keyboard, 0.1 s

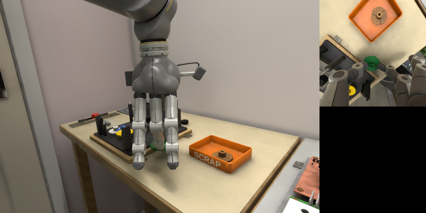R -10 174 398, 1 100 0, -10 0 -100, 26, tips 0 -26 176, 30 104 171, 0 24 178, -30 105 172. Camera 1028, -2 25 97, 100 7 0

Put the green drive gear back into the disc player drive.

> a14 r9 w16 q6 x15 index 0 -3 0
